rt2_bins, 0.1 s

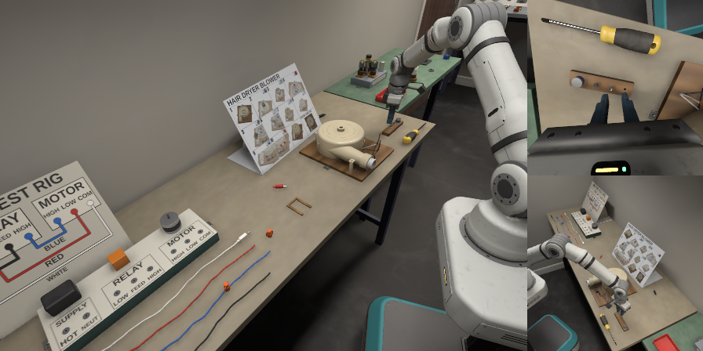R 308 -599 60, 1 1 -100, 14 99 1, 22. Base. Camera 395 580 701, 31 -70 -64, -94 -33 -8

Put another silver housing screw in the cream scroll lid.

0 128 128 127 127 129 126 204 128 128 128
